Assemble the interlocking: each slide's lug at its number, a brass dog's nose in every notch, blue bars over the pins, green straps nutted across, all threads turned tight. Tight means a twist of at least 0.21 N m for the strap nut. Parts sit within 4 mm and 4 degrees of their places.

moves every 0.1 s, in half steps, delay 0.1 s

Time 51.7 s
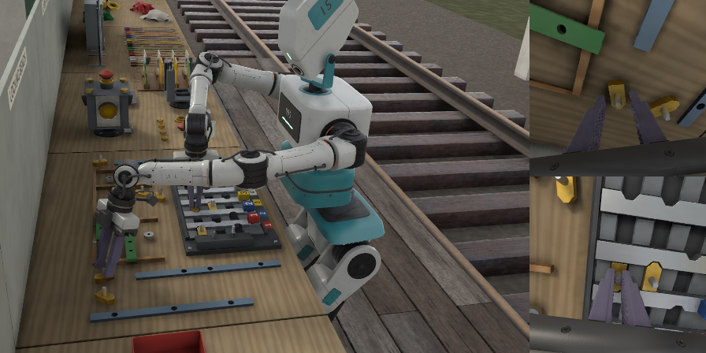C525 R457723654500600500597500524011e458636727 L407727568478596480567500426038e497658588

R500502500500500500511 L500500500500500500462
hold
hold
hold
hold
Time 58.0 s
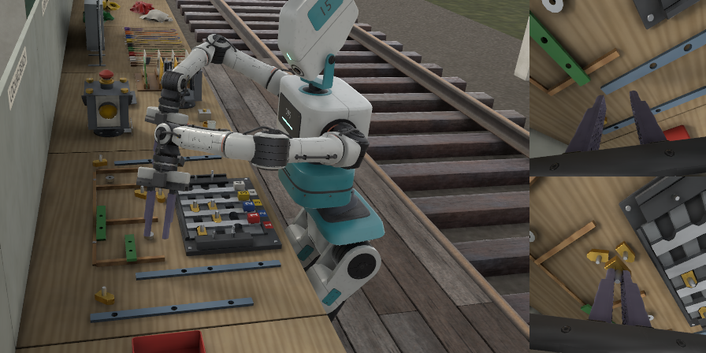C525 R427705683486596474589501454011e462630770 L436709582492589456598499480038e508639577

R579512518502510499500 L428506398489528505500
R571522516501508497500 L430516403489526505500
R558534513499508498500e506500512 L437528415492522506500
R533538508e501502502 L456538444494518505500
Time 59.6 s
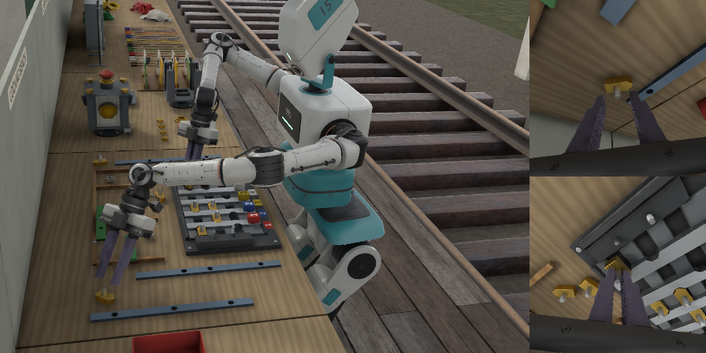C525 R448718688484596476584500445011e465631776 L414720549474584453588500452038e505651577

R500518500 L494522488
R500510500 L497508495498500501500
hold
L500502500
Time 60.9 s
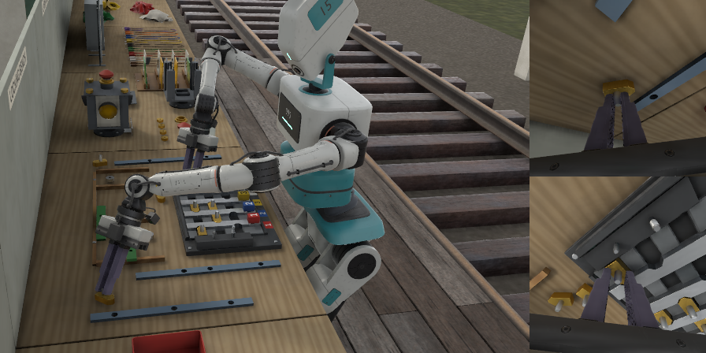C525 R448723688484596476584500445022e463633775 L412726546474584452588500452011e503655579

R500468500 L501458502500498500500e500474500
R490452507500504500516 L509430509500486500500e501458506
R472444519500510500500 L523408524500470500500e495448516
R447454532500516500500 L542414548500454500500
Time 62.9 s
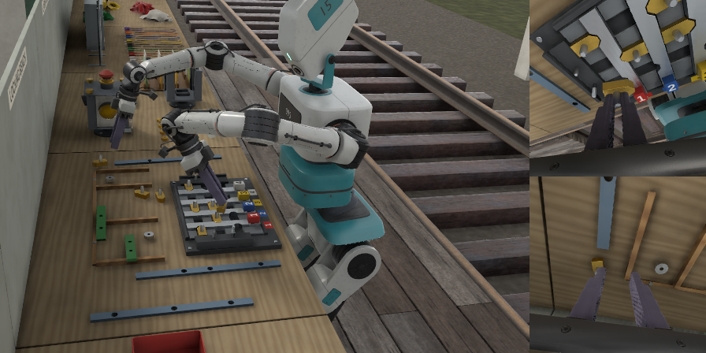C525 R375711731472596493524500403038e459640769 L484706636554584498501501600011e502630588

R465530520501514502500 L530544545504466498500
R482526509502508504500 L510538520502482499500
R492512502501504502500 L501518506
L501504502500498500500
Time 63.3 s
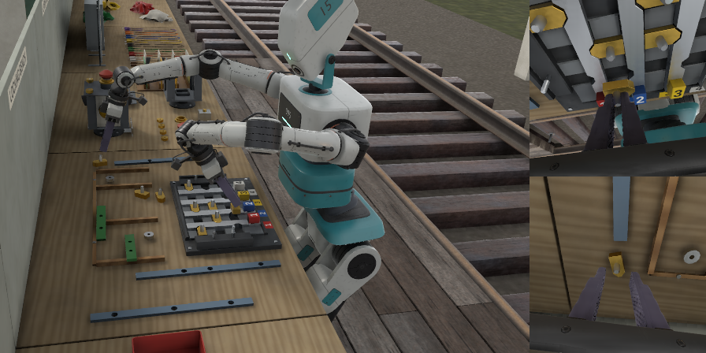C525 R368717735471596496516500401038e457644765 L489714644553584511479500598011e503633585

hold
hold
R496514500 L500510500
R491530500499498503500 L498522501502500499500
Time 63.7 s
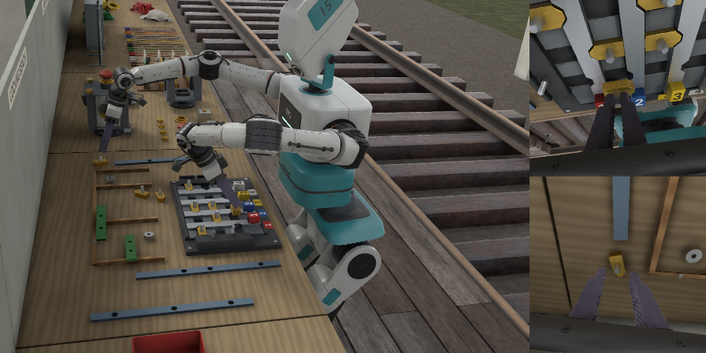C525 R368717734471596496515500401038e457644765 L489714644553584512478500598011e503633585

R488540499 L498530501
R487540500500500500500 L500532500e493512504
R490528498 L500524500
R495516498 L498514501
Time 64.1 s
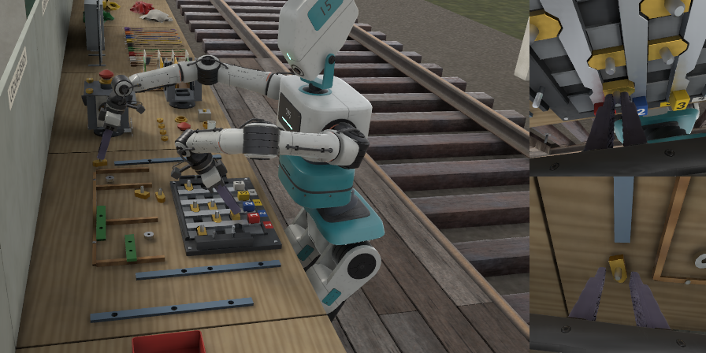C525 R365725734471596495516500401038e455650761 L489721644554584512478500598011e501637586

hold
hold
R500500500
hold
R500500500500500500462 L502500499500498500511
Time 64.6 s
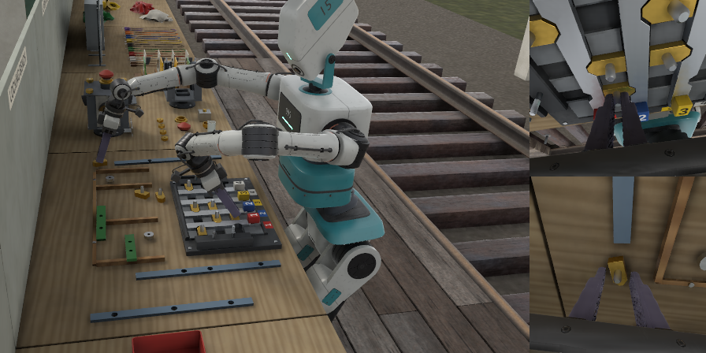C525 R365727734471595495516500401038e455650761 L489722644553584512478500598011e501637586

hold
L500500500
hold
hold
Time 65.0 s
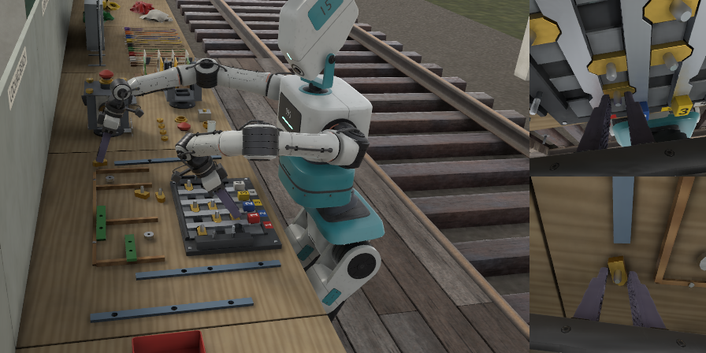C525 R365727734471595495516500401012e455650761 L489722644553584513477500597022e501637585

hold
R500496500 L500498500
R502472499 L500482500
R505442497500496500500 L498464501500500500516
R522416491500486500500 L491450505500496500500
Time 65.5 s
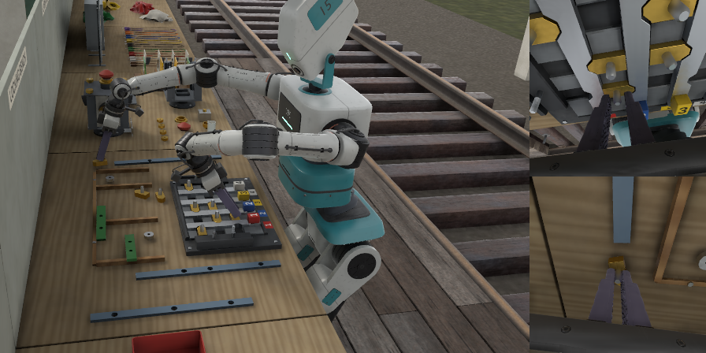C525 R365725734471596495516500401011e455649761 L489720644553584513477500597022e502636585

R542408481500476500500 L480446510500490500500
R570428466500466500500 L460460523500478500500e497482515
R596456455500460500500 L439478534500464500500
R611482450499458498500 L428490539500458500500e481520516
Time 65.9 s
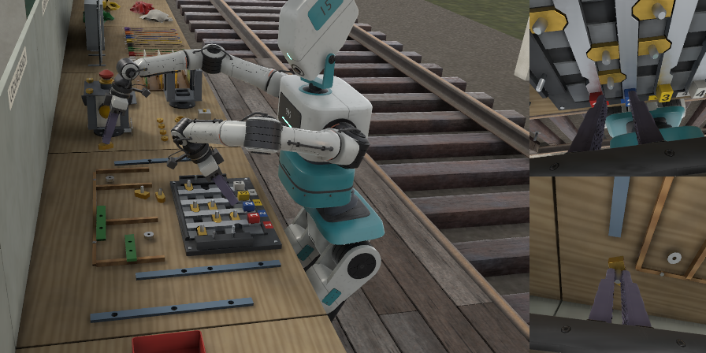C525 R377706728471595490537501407011e463636775 L482710648551584519465500594038e501632588

R619496446498458496500 L424496541500456500500e480530514
R620502445501458497500e529488544 L422502537500456500500e483522520
R620502445501456497500e526490534 L423502539500456500500e483520520
R621500443499456498500e521494528 L423500539501456502500e484526517
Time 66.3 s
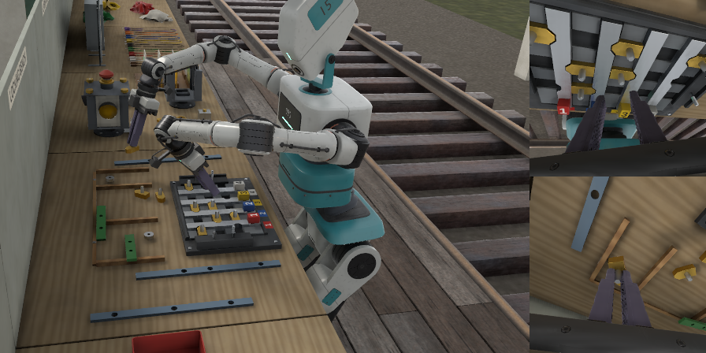C525 R403705717476595482564501423011e470634786 L465709657543584535436500577038e497638592

R622502445499456498500 L421500538499456503500
R620502445501456497500 L420502536499454503500
R620502445501456497500 L421502538501454502500e484524522
R622502445499456498500 L422506535500456500500
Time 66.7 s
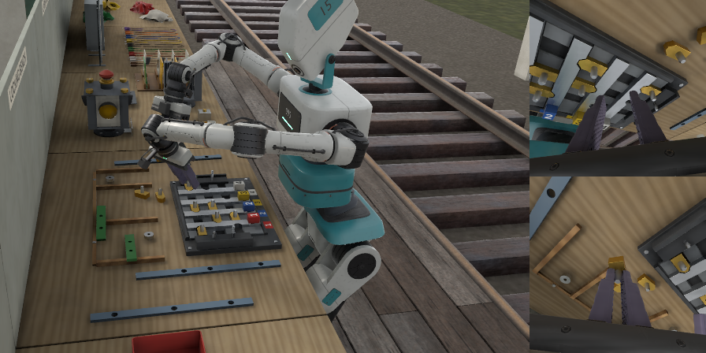C525 R430705705483596476586502448011e472633790 L448709665528584547414500551038e493643598

R620504445499456498500e496492493 L422512535500456500500
R614516451501458497500e487490480 L427520533499458503500
R604530454501462497500e481494472 L436530528499460503500
R570542469498472496500e483510480 L455534518501468502500
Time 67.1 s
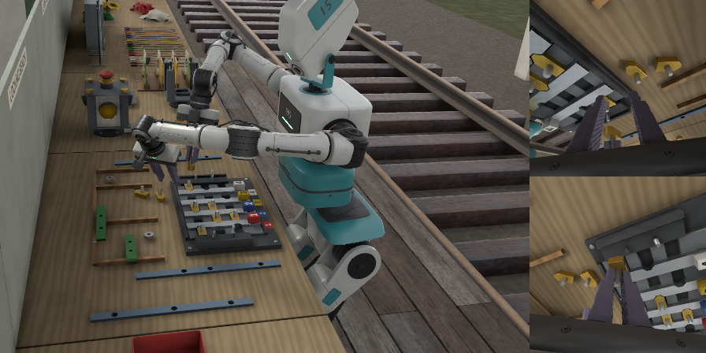C525 R452706695491596472597502475011e471631787 L433711672514584553403501524038e491645603

R531544486498484496500e487516488 L477532507501478502500
R511530495499492498500 L490520503501488502500
hold
R500500500
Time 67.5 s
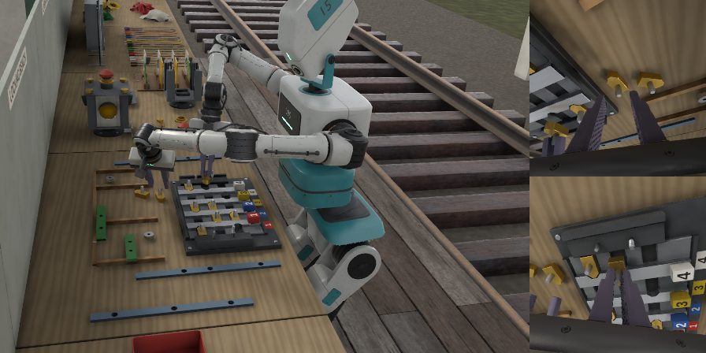C525 R462715691497596471599500490011e468633784 L427718674504584555400500506038e490648604

L502498499498500501500
hold
L500500500
R500500500
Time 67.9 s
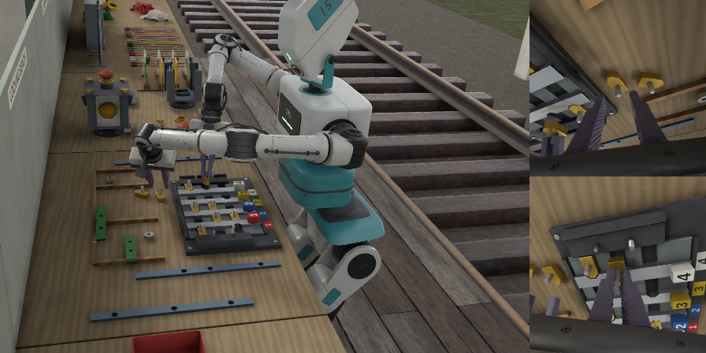C525 R462715691497596471599500489011e468633784 L427717674503584554400500506038e490648604

R500510500 L499510507
R500522500499498498500 L498520514502498499500
R498528501 L500530522
R498530501 L501536524500500500500
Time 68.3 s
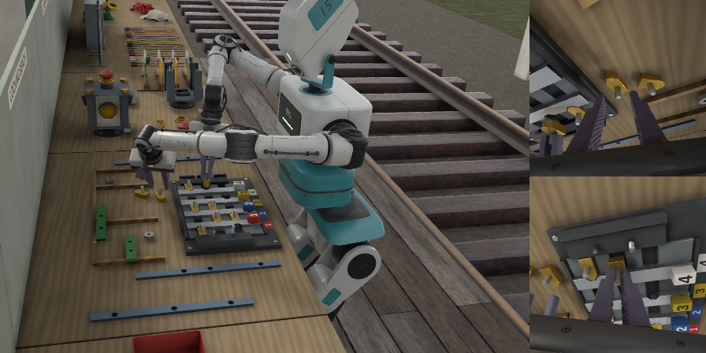C525 R462718691497596471600500490011e467636784 L426721676503584555400500505038e489650606

R500524500 L501530520
R502514499 L501516511
R502506499 L500506504
hold
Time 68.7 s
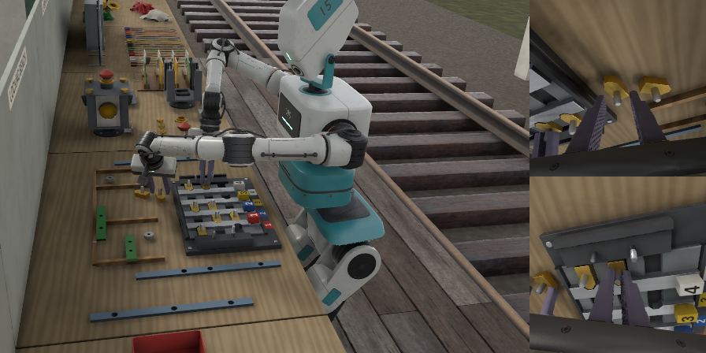C525 R462722691497596471600500490011e466637783 L427726680504584554400500506038e489653608

hold
R500502500500500500511 L499500498500500500462
hold
L500500500
hold
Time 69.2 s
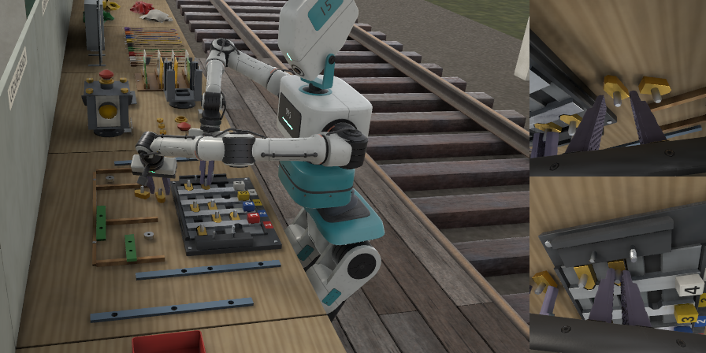C525 R462723691497596471600500490011e466637783 L427726680503584554400500506034e489653608

hold
hold
L500496500
L502476499500502500500
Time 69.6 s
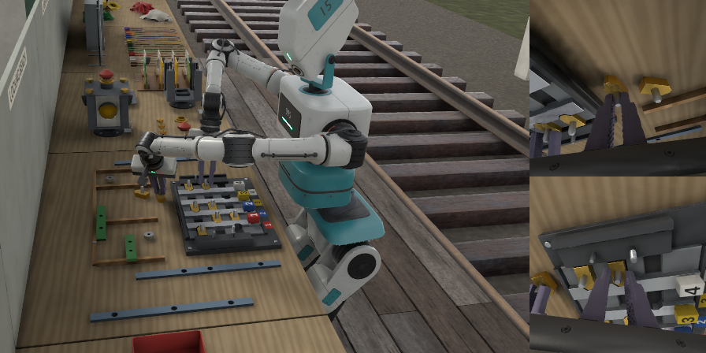C525 R462723691497596471600500490022e466637783 L427726680503584554400500506011e489653608

L504448498500508500500
L516428492500528500500
L529420485500552500500e495476538
L544434476500568500500e490484555
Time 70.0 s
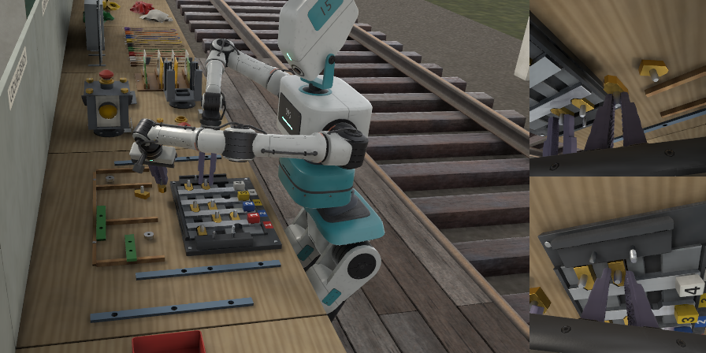C525 R462723691497596471600500490022e466637783 L429714679511584553402500521011e489649609

L555450467500574500500e490494555
L564470458500576500500e491498547
Re500498500 L568484452499578498500e497496538
R500498500 L569492449499578498500e498494519
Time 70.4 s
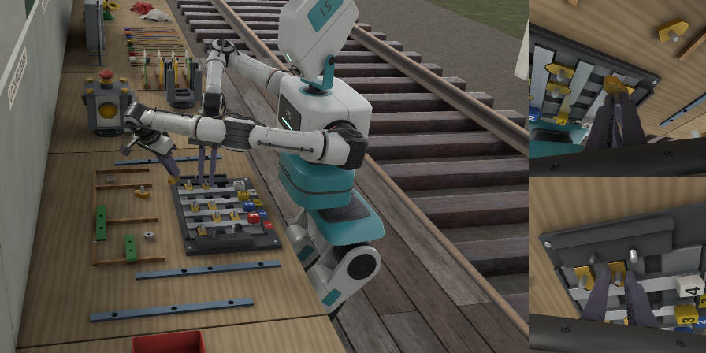C525 R462723691497596471600500490022e467638783 L443704669541584536434500575011e487647621

L568498448500578500500e498488501
L568502448500578500500e502486486
L565498447499578498500e507482478
L562498446499578498500e508476476
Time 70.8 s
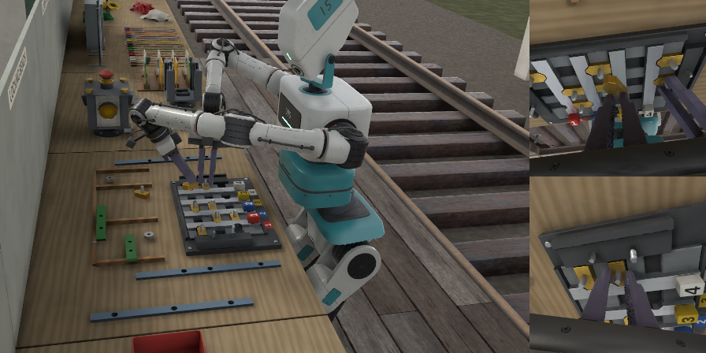C525 R462723691497596471600500490022e466637783 L458704658554584507487500599011e488643618

L558500446499576498500e511472472
L556500447500576500500e515456472
L555498450500576500500e522436477
L555498450499576498500e524440477
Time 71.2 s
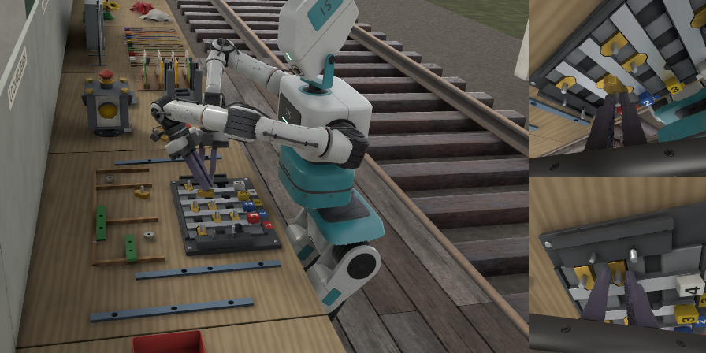C525 R462723691497596471600500490022e466637783 L469704648550584479538500592011e490637613

R500498500 L553498450501576497500e526446476
R500478500 L551500450501574497500e530444476
R496452500501498502516 L550502452499574498500e532452470
R465444493507484501500 L549504455500576500500e530468462
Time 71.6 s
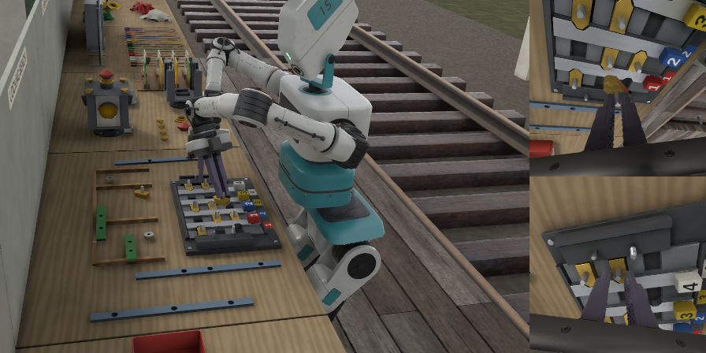C525 R462719691497596470600500490022e467636783 L480704636530584455583500556011e496623607

R432450485513466500500 L548510458500576500500e528478459
R408468477516454501500 L541520461501572497500e524486463
R392488477517448503500 L536528468500566496500
R384498476518446504500 L522534482499548498500
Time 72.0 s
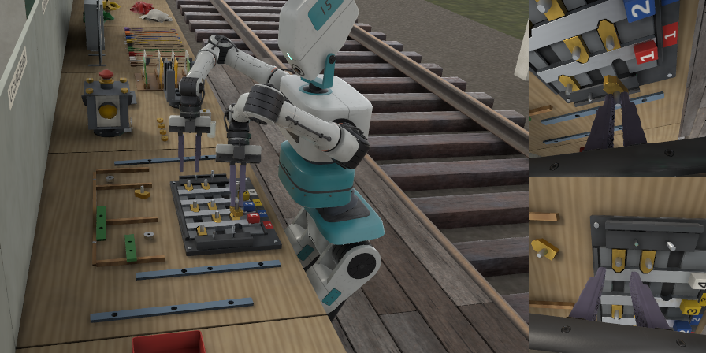C525 R446710688503598480598500518038e464632775 L490708627500584446600500501011e502618599

R382504475518446509500 L508536494500528500500
R387512477517448512500 L502524499
R395522479515452512500 L502508499499502498500
R423532485512462510500 L501500502
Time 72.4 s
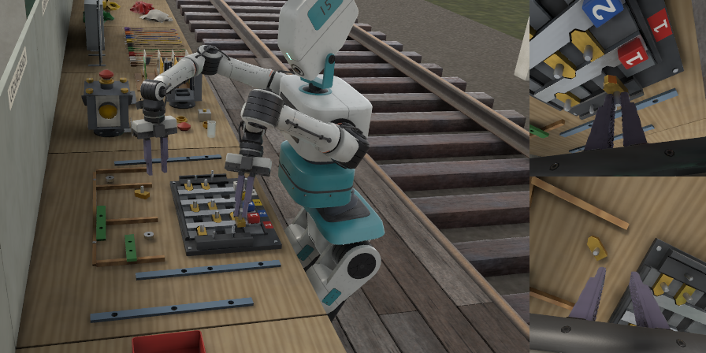C525 R418712681504600496581499558038e455638748 L492714626491584446598500482011e502620597

R454538494509472509500
R478526500504484507500
R491510500
hold
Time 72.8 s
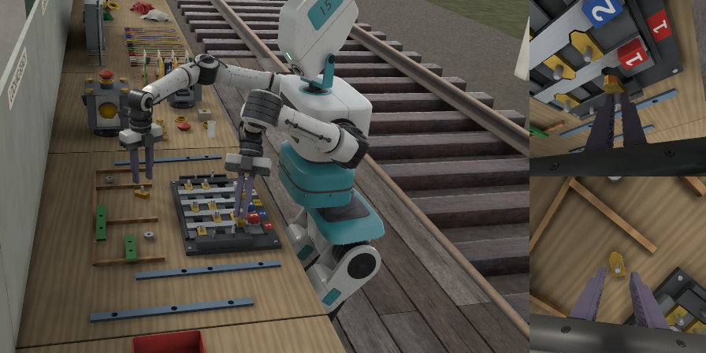C525 R412718680500600500572500569038e455641742 L492714626491584446598499483011e502620597

hold
R499514503 L499510498
R499530503501500502500 L499522498501498502500
R498540501 L497530499
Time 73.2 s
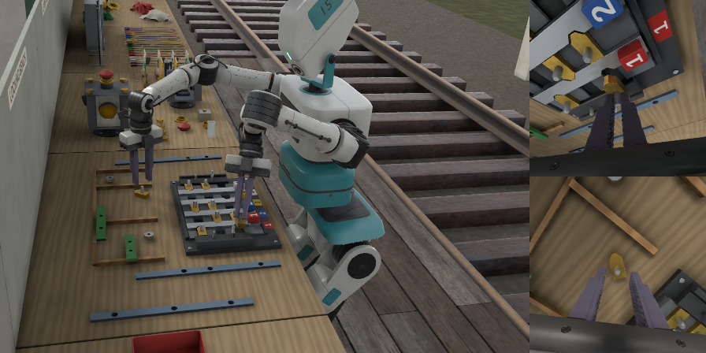C525 R412721681499600500572500569038e454643742 L492716626491584446599500483011e501622597

R500540500 L500532500
R500528500 L501524502
R500516500 L500514500
L500506500
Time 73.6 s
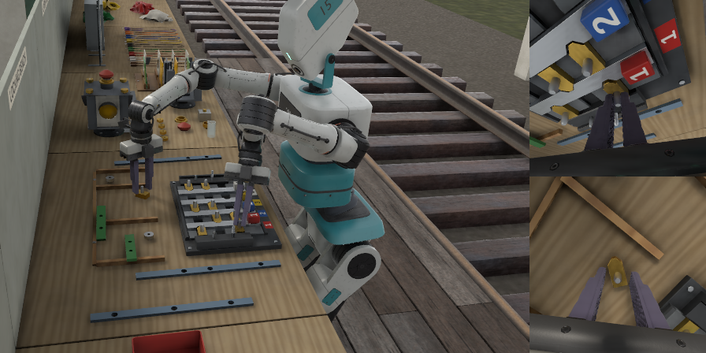C525 R412727681499600500572500569038e454646742 L492722626491584446599500483011e499625598

hold
hold
R500500500500502500462 L500500500500500500511
Re501494497
R500500500500500500500
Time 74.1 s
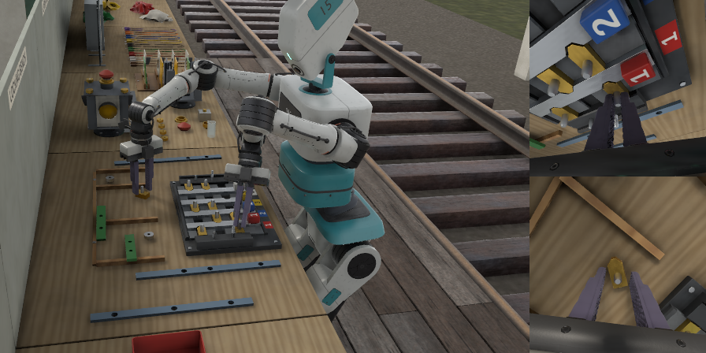C525 R412727681499600500573500568038e454646742 L492722626491584446599500483011e498625598

hold
hold
hold
hold
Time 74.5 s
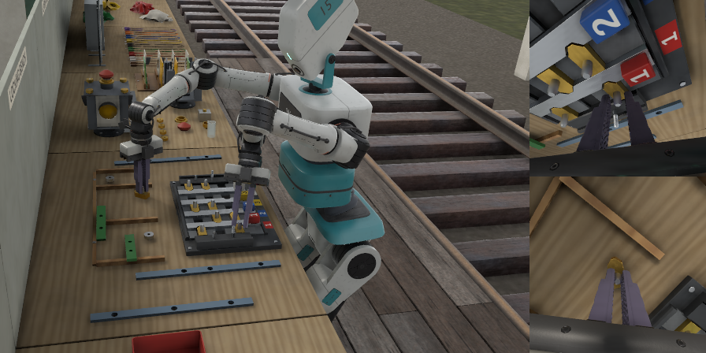C525 R412727681499600500573500568011e454645741 L492722626491584446599500483022e499625598

hold
R502486499500498500500 L500486500
R502462499 L500462500
R509436500500484500500 L496448484503490501516
R524418499500462500500 L485446454509470500500e554472434
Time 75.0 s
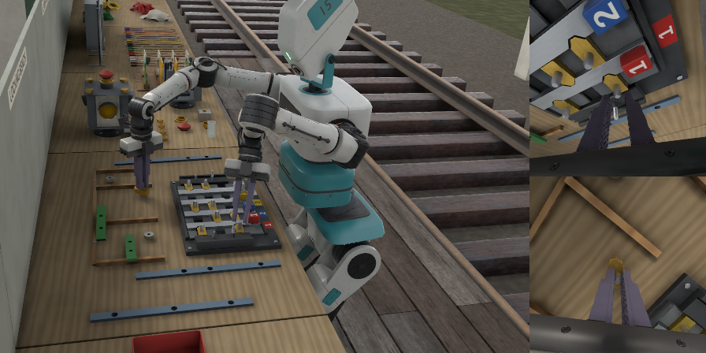C525 R413720681499600500569500572011e455642743 L491715624492584447599501486022e502621595

R541422497500444500500 L476458427513452500500e566488415
R559438497502434499500 L470480410516442501500e566510410
R572462497502430499500 L466494403517438503500e563524416
R581482497502428499500 L464500402516436505500e559528430
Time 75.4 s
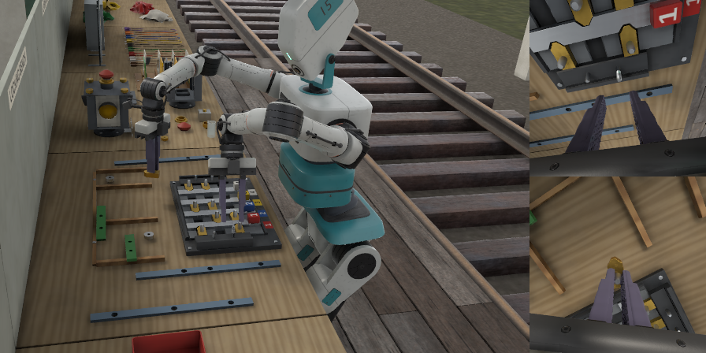C525 R425706680499600500528500596011e457634749 L485709606512591459596500528038e517622575

R586494497501428497500 L462504403515436508500e551528445
R586498497501428497500 L459504402513438509500e544528455
R585500495502428499500 L458502400513438512500e536526466
R586502497502428499500 L456502401512436514500e529524474
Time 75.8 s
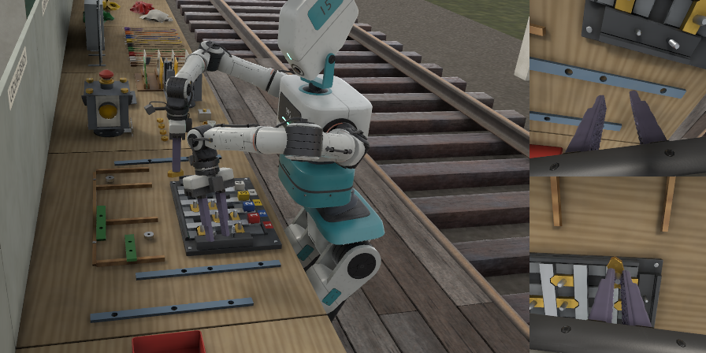C525 R444706679498600500472499596011e457633753 L476710584521596480571499570038e527629565

R588500496501428497500 L455502402508436516500e520522481
R586500497501428497500 L452502401506438517500e511522486
R586504497501428497500 L451504399505438518500e503518492
R586508497502428499500 L451506399503436519500e497522495
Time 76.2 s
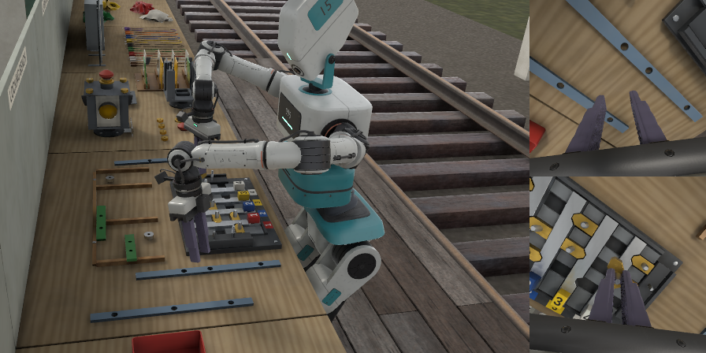C525 R461706679499600500430499571011e458632754 L468710565517598495535499593038e530633562

R581514497502430499500 L451516404500438518500e491536496
R572526497501434497500 L455532411498440519500
R552536496499446498500 L463544431497450515500
R526538498499466498500e495516489 L476544463495462512500
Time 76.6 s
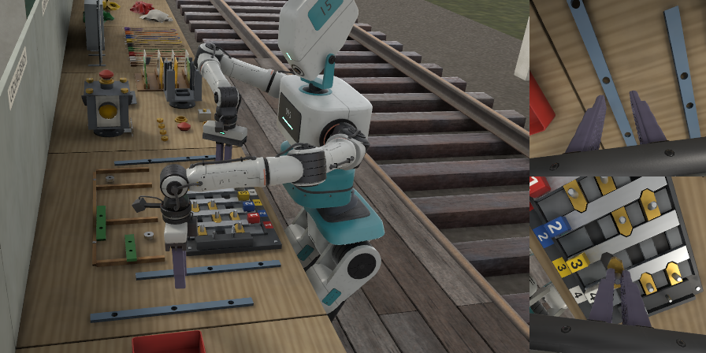C525 R478711678499600500404499527011e457634750 L459715544505600501489499599038e528639561

R509530500500484500500 L486534487496478509500
R503514501 L494516496497492504500
L498504501
L499500503500500500500
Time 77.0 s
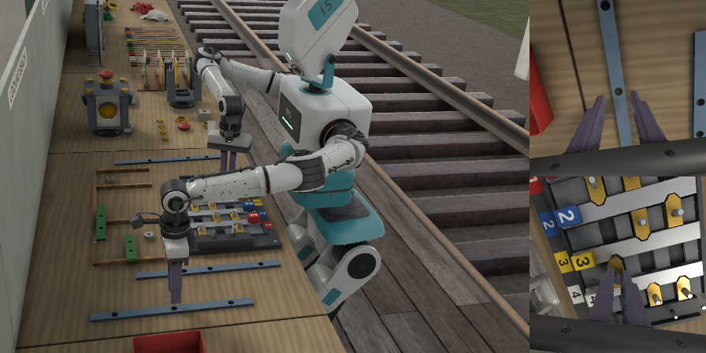C525 R480716678499600500401499515011e456637748 L456721540501600500475500597038e528643560

hold
hold
R499510498499500498500 L498520501
R499522498 L498540501499500503500
R500530500 L497546499
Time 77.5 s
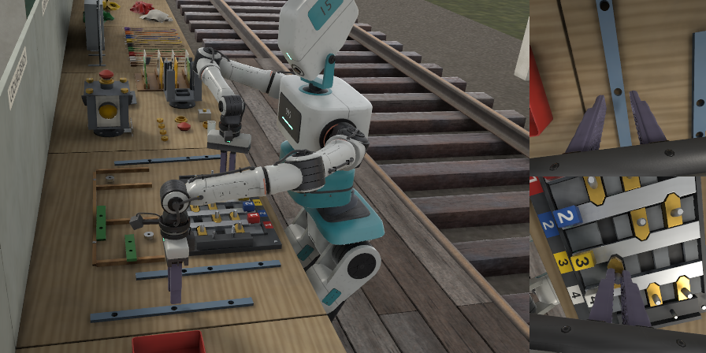C525 R480717678500600500401500516011e456637748 L456722541500600500475500597038e527644560

R500530500 L500540500
R500522500 L498528501
R500512500 L500516500
L500506500
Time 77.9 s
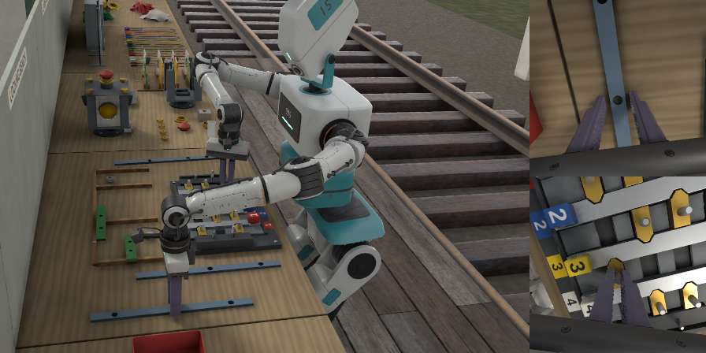C525 R480723678500600500401500516011e455641748 L456731541499600500475500597038e527648560

R500500500 L500502500
R500500500
hold
R500502500500500500511 L500500500500500500462
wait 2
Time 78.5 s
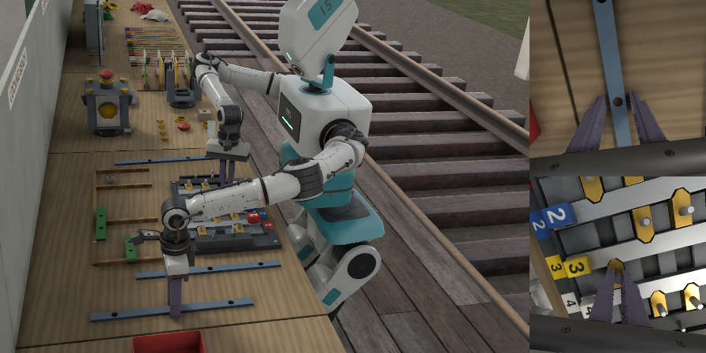C525 R480723678500600500401500516011e455641748 L456732541499600500475500597038e527648560

hold
hold
R500500500
R500496500 L500496500
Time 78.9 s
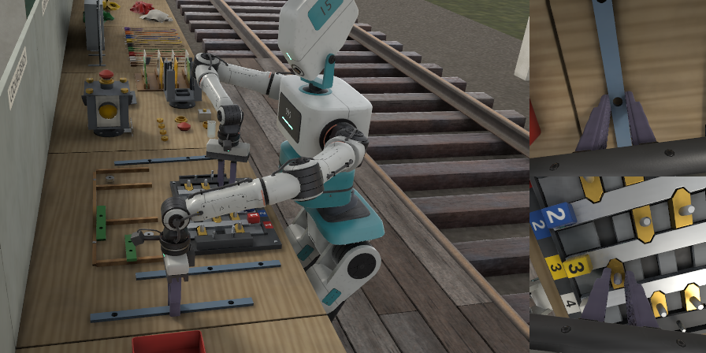C525 R480724678500600500401500516022e455641748 L456732541499600500475500597024e527648560

R500478500 L501474502
R499458503500502500516 L500444504500504500500
R489446519500506500500 L499416521500514500500e508456503
R475446535500512500500 L501402542500526500500
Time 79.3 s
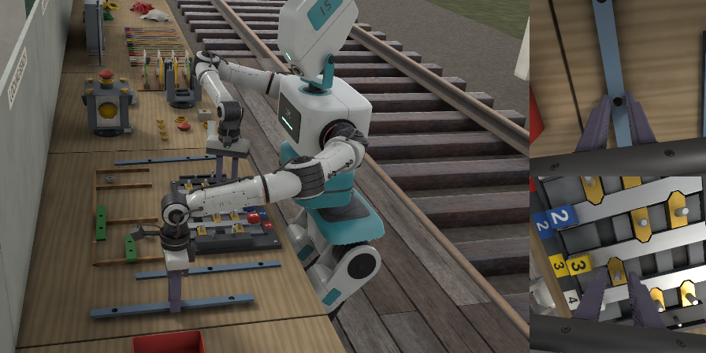C525 R479717678500600500401500517038e456638751 L456724541499600500478500598024e529643560

R458464555500522500500 L501418576500538500500
R447484572500530500500 L500448601500544500500
R442496579502532499500e524504591 L501476616500544500500
R440500580502532499500e529504584 L502490623502544499500e493484508
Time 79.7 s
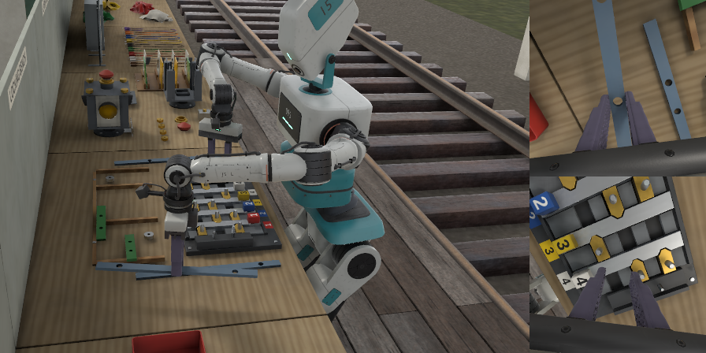C525 R469711692500600499406500534038e460637769 L456710559499600499507501600024e531637560

R441498577501534502500 L502496623502546499500e482484514
R442500579501534502500 L502496623502546499500e475486517
R442500579501532502500 L500496623500546500500e468488521
R439500578501532502500 L502498623500546500500e462486526
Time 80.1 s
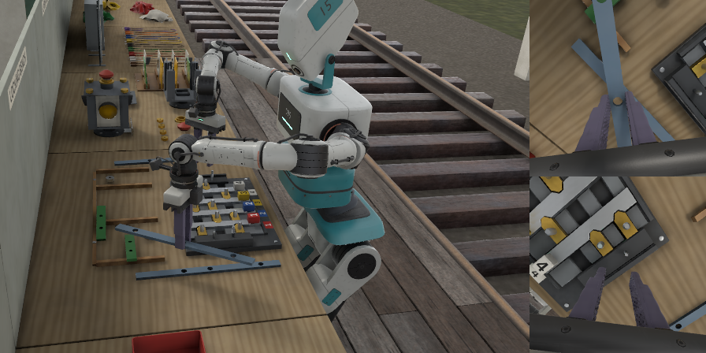C525 R456711709500600499418500557038e467639786 L456710587500600500542500591024e526634564

R439498578501532502500 L502498623502544499500e456486533
R441500577502534499500 L504496622502544499500e453486540
R441500577502534499500 L502496623500546500500e448490544
R442500579501532502500 L502496623500546500500e446490552
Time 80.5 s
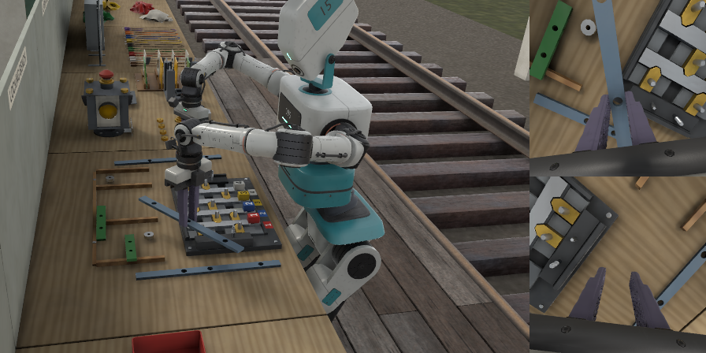C525 R442711726500600500435501576038e475642796 L457710614500600500571500571024e515631572

R442504579501532502500 L501498621502544499500e446494557
R442510576501532502500 L503498620502544499500e447496563
R448524569501530502500 L501502616501544502500e449498567
R454536559501528502500 L502506605501540502500e453504567
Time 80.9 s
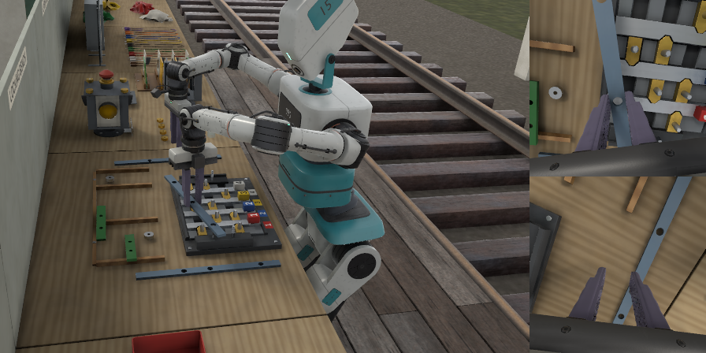C525 R429712743500600499456500590038e479645801 L457710641500600499591500542024e503630587

R470540538503524501500 L501516572502528499500e467512546
R487536518502516499500 L500524536502514499500e482514522
R495520503501508502500 L501518511e493508508
L501504502501500502500
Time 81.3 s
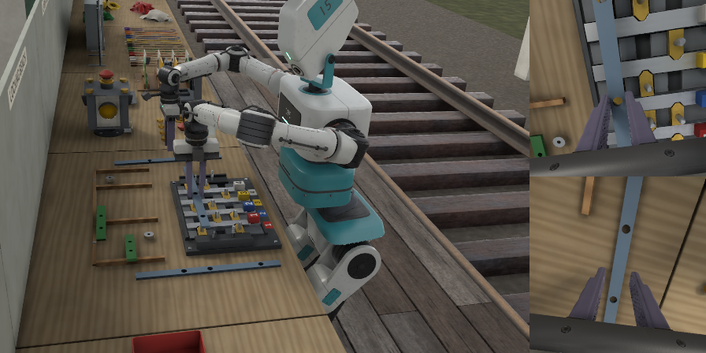C525 R424720751500600500470500595038e479648801 L457715654501600500597499524024e498632594

hold
hold
hold
hold
R501520502 L499502498
